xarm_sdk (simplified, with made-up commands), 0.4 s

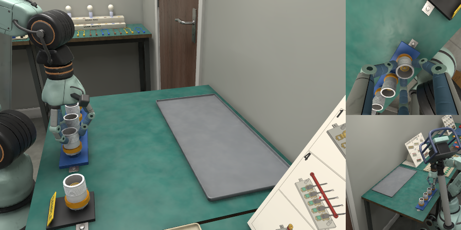R 152 -35 77, 0 0 -100, -100 -4 0, 38, tips 0 -24 146, 26 15 146, -24 14 146. Base. Camera 237 -691 444, 23 86 -46, 97 -26 0
arm.set_servo_cartesian([151.6, -35.2, 77.0, 179.8, 0.2, -87.6])
arm.set_gripper_position(228)
arm.move_thumb(0.0, -23.7, 146.0)
arm.move_index(25.6, 14.6, 146.3)
arm.move_middle(-24.0, 14.5, 146.3)
base.move(0.0, 0.0, 0.0)

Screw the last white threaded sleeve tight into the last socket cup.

arm.set_servo_cartesian([150.7, -34.5, 77.2, 180.1, 0.2, -44.6])
arm.set_gripper_position(293)
arm.move_thumb(0.0, -32.8, 146.0)
arm.move_index(28.5, 16.6, 146.8)
arm.move_middle(-28.1, 16.0, 146.3)
base.move(-0.1, 0.1, 0.0)
